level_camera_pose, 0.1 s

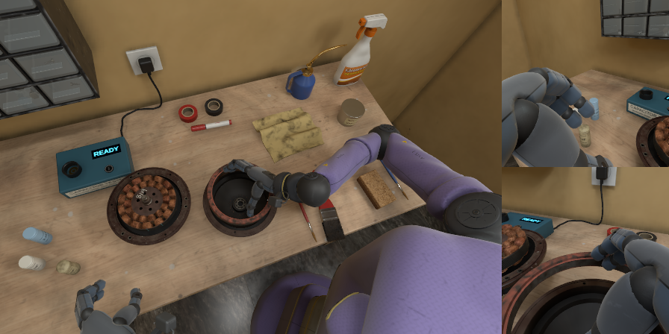R 12 671 255, -60 75 -27, -43 -3 90, 83, tips 17 -24 95, 26 106 96, 7 106 96. L -202 563 16, -11 77 63, 97 22 -9, 44, tips 17 -11 106, 26 -70 106, 7 -70 106. Camera 793, 6 90 44, 100 -7 0
R503668314440575473457497590083t500500500i500500500m500500500 L449641254489577563597522491044t500500500i500500500m500500500

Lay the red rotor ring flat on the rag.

R503666314440575473457497590083t506474471i500507496m500529476
